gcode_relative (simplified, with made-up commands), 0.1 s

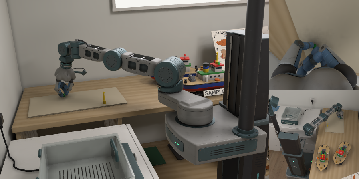R 562 -570 27, 17 -19 -97, 75 66 0, 10, tips 0 -14 158, -23 0 97, 0 15 158, 14 0 130. Base. Camera 548 1013 557, -22 -92 -32, -97 25 -4

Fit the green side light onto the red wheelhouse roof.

G91 G1 X-1.4 Y1.8 Z0.9 A0.0 B0.0 C0.0 S8.3
